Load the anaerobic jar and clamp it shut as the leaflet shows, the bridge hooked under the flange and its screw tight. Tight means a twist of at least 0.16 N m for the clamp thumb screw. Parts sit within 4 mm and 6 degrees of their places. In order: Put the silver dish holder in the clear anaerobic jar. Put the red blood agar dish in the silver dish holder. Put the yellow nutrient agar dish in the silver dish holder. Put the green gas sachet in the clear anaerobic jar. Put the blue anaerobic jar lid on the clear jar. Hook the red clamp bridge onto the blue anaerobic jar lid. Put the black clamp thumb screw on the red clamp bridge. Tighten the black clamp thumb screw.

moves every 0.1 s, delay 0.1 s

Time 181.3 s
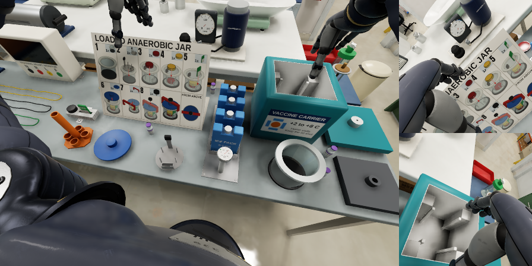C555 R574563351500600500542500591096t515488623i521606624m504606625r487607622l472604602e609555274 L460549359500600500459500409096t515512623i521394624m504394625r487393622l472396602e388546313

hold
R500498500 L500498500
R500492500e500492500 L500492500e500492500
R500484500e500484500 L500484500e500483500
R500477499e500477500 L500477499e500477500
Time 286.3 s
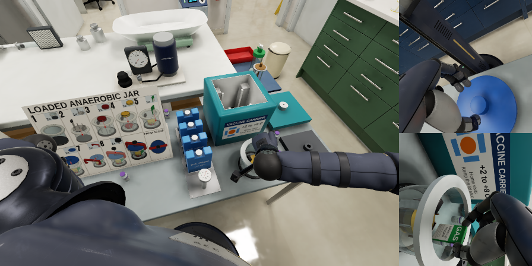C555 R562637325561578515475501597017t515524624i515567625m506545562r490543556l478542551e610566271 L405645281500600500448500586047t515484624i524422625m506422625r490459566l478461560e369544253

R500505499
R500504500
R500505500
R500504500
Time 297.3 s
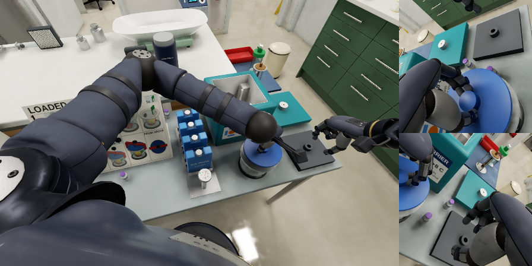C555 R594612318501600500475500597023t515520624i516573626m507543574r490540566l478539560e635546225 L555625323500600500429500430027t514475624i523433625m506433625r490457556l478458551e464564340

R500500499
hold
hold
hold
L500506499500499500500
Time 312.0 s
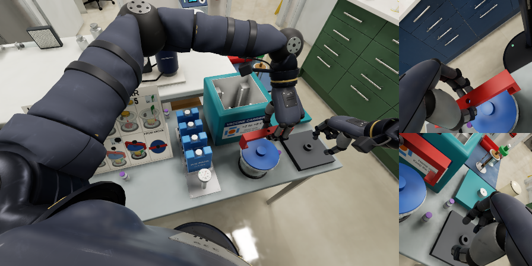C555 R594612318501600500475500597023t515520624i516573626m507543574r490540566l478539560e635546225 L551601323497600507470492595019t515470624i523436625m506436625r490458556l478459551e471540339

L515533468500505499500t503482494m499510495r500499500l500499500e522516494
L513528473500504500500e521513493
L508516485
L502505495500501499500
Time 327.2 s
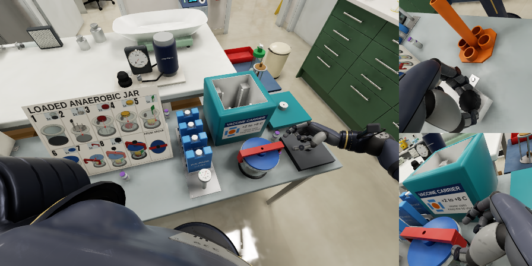C555 R580626330415548479476500597023t515520624i516573626m507543574r490540566l478539560e624581242 L342653294500600500403501524029t515476624i523431626m506432625r490460565l479461558e371571259

L500492500t501484496i499509498m500509497r500500497l501499497
L500487500
L500484499r500500497l500500498
L500481499l500500498
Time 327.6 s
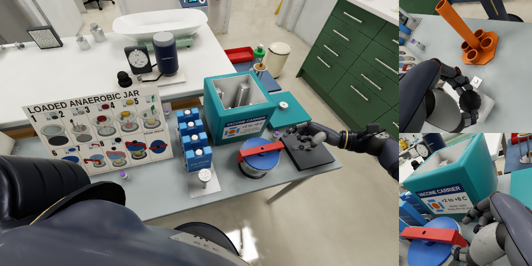C555 R580626330415548479476500597023t515520624i516573626m507543574r490540566l478539560e624581242 L342649294500600500403500524028t515476624i523432625m506433625r490460561l479460554e370569258

L500476500r500499497l500500498
L500479500
L501489500
Lr500499499l500499499
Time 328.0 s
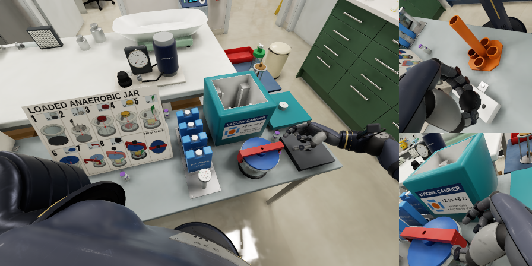C555 R580626330415548479476500597023t515520624i516573626m507543574r490540566l478539560e624581242 L342641294500600500403500524028t515476624i523432625m506433625r490459558l479460552e370564255

L500500500
hold
L506499502r499499499l500499499
L517496505
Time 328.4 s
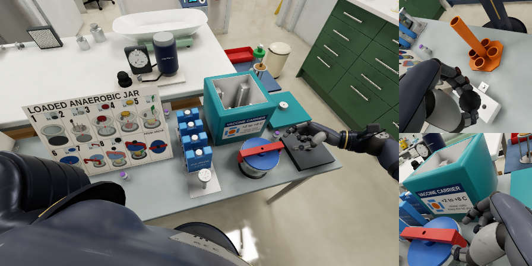C555 R580626330415548479476500597023t515520624i516573626m507543574r490540566l478539560e624581241 L342641294500600499403501524028t515476624i523432625m506433625r490458557l479459551e370563254

L529492509500499500500
L540489513500498500500
L547487515500498500500
L550486515500498500500
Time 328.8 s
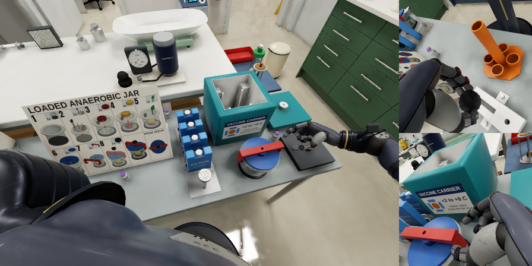C555 R580626330415548479476500597023t515520624i516573626m507543574r490540566l478539560e624581242 L353638298500600499403500523028t515476624i523432625m506433625r490458556l478458551e370561248

L550487516500498499500
L550487516500498499500
L549487516500498499500e501502496
L549487516501498499500
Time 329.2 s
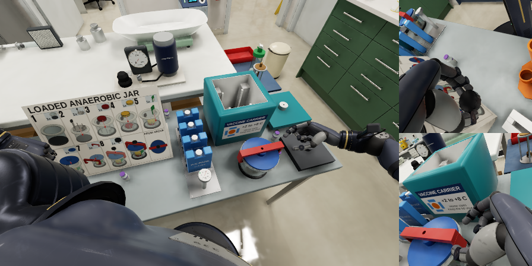C555 R580626330415548479476500597023t515520624i516573626m507543574r490540566l478539560e624581242 L377632305500600499402500520028t515476624i523432625m506433625r490458556l478458551e370559243

L550487517501498499500
L550487516500498500500
L550487516500498500500
L549487516500498499500
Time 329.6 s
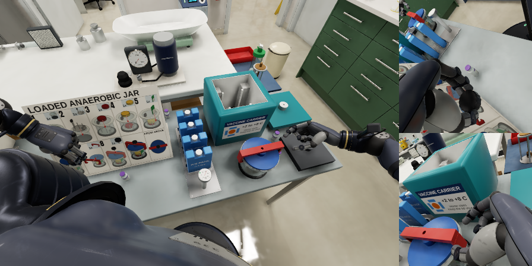C555 R580626330415548479476500597023t515520624i516573626m507543574r490540566l478539560e624581242 L396627312500600499402500518028t515476624i523432625m506433625r490458556l478458551e370559245

L549487516500498499500e498503520
L550487516501498499500
L550487516501498499500
L549487515500498499500
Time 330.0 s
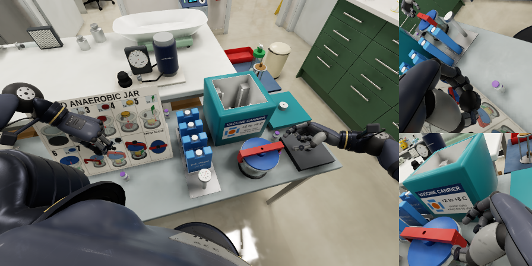C555 R580626330415548479476500597023t515520624i516573626m507543574r490540566l478539560e624581242 L417622319500600499401500515028t515476624i523432625m506433625r490458556l478458551e369559254

L550488515500498500500
L550489515500498500500
L551490515501498499500
L551492515501498499500
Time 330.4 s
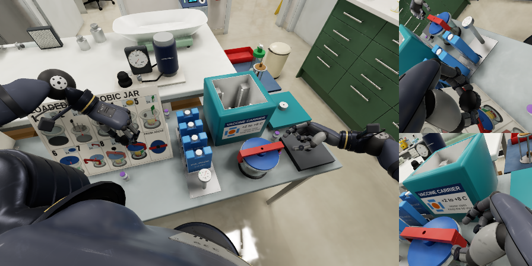C555 R580626330415548479476500597023t515520624i516573626m507543574r490540566l478539560e624581242 L441616326500600499401500512028t515476624i523432625m506433625r490458556l478458551e369556270

L551493513
L552494511500498500500
L553494509
L553495507501498499500
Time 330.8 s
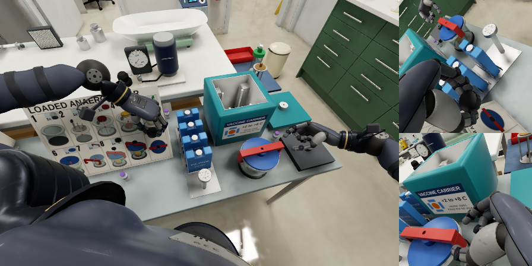C555 R580626330415548479476500597023t515520624i516573626m507543574r490540566l478539560e624581242 L463613331500600499400500509028t515476624i523432625m506433625r490458556l478458551e374552291

L553496504501498499500
L553497501501497500500e534488546
L553498499501497500500e539486545
L554498497501497499500e542485542
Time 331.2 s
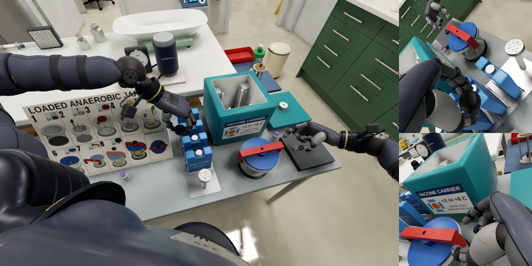C555 R580627330415548479476500597023t515520624i516573626m507543574r490540566l478539560e624582242 L486612332499600499400499506028t515476624i523432625m506433625r490458556l478458551e386548311

L553499495500497499500
L553500493500497499500
L553502493501497500500
L553503493501496500500
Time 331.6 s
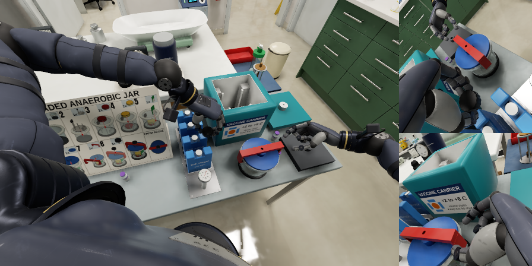C555 R580626330415548479476500597023t515520624i516573626m507543574r490540566l478539560e624581242 L509611330500600499400500502028t515476624i523432625m506433625r490458556l478458551e405543328

L553505493500496499500e556497523
L553506493500496499500
L553506494501496500500
L553507494501496500500
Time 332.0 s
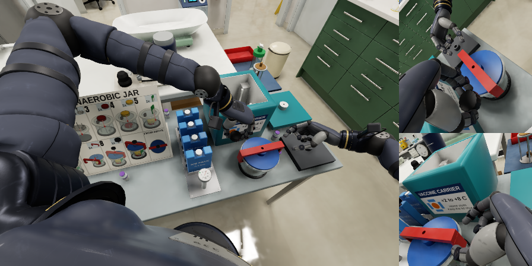C555 R580626330415548479476500597023t515520624i516573626m507543574r490540566l478539560e624581241 L532613326500600499400500497028t515476624i523432625m506433625r490458556l478458551e429541339

L550508494501497499500
L545507495501497499500
L532505497e534503500
L514502499e517500499
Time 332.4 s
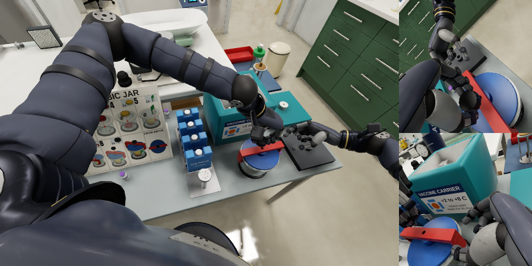C555 R580626330415548479476500597023t515520624i516573626m507543574r490540566l478539560e624581241 L550616324500600500400500493028t515476624i523432625m506433625r490458556l478458551e451545342

L502500500
L499499501500499499500
hold
hold
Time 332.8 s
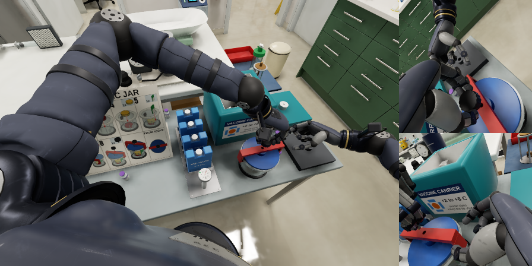C555 R580625330415548479476500597023t515520624i516573626m507543574r490540566l478539560e624581241 L554616324501600500400501492028t515476624i523432625m506433625r490458556l478458551e455544342

Le501495500
Le507481498
Lt500483496i500508498m499508498r500499500e511472496
Le511472495
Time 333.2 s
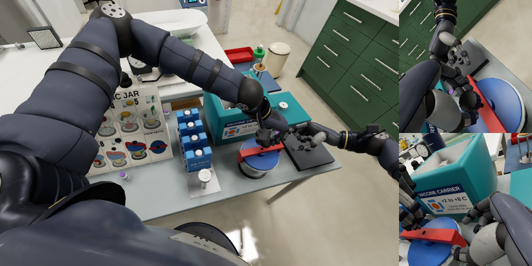C555 R580626330415548479476500597023t515520624i516573626m507543574r490540566l478539560e624581242 L554617324501600500400501492028t515476624i523432625m506433625r490458556l478458551e456542342

Le510476495
hold
L499500500
hold
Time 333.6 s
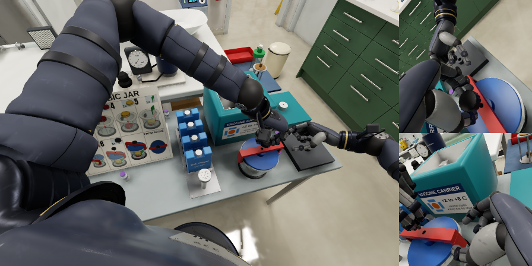C555 R580626330415548479476500597023t515520624i516573626m507543574r490540566l478539560e624582242 L554617324501600500400501492028t514475624i525432625m506432626r490457556l478458551e460533340

R500500500
hold
R499501499 L500501500500500501500
R494504499500500501500e498507498 L500504499
R490506498e496512497 L500507499t503484496
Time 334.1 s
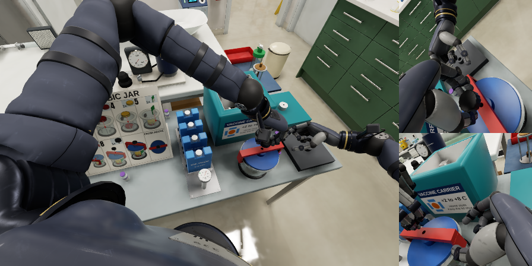C555 R580627329415548479476500597023t515520624i516573626m507543574r490540566l478539560e624582242 L554617324500600500400500491028t514475624i525432625m506432626r490457556l478458551e460533340

R487507498e496512496 L500509499
R487505498e497509497 L500508500
R489503497e498507497 L500507499
R491500497e499505497 L500506500
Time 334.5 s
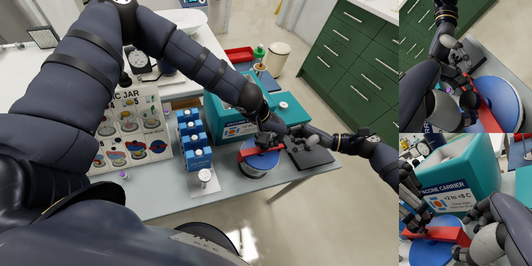C555 R575629329414547479476500597023t515520624i516573626m507543574r490540566l478539560e622586240 L554620323500600500400500491028t515475624i525432625m506433626r490457556l478458551e461535341

L500506500
L500506500
L500504499
hold
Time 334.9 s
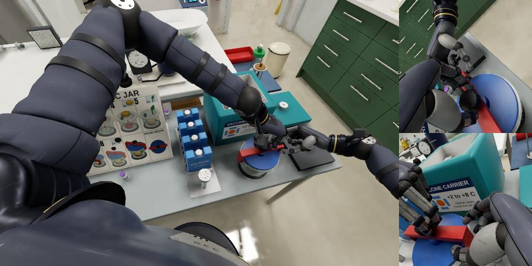C555 R573629328414547479476500597023t515520624i516573626m507543574r490540566l478539560e622587239 L554623324500600500400500492028t515476624i525433625m506433625r490457556l478458551e461537341

hold
Rt500505500i500494500
hold
Rt500505500i500494500
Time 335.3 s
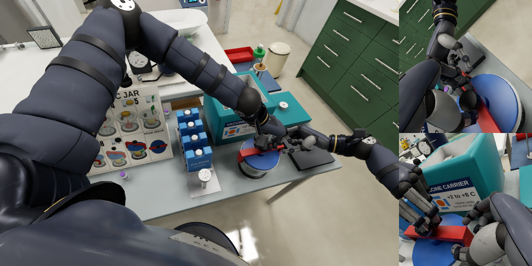C555 R573629328414547479476500597019t515522624i516570626m507543574r490540566l478539560e622587239 L554623323500600500400500492028t515476624i525433625m506433625r490457556l478458551e461537341

Rt500504500i500494500
Rt500504500i500494500
Rt500504500i500493500
Rt500504500i500499499
